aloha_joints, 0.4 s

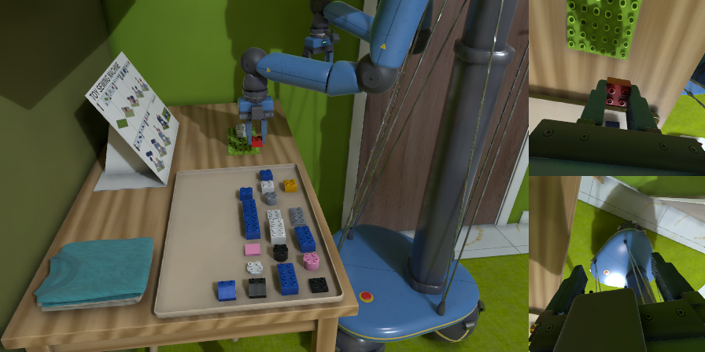R joints 12 -15 127 0 -112 27, 326 -266 158, 0 0 -100, -63 -78 0, 94. L joints -14 5 90 -1 -95 123, 458 124 67, 0 1 -100, -94 -33 0, 30. Torso joints 748. Base. Camera 194 1153 574, 20 -84 -51, -98 -22 -2
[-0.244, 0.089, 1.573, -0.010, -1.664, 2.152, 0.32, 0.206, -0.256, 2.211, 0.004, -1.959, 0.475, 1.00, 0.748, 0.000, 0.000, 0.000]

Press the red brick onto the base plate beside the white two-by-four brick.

[-0.376, 0.314, 1.260, 0.002, -1.572, 2.276, 0.02, 0.207, -0.256, 2.211, 0.005, -1.959, 0.475, 1.00, 0.748, 0.000, 0.000, 0.000]
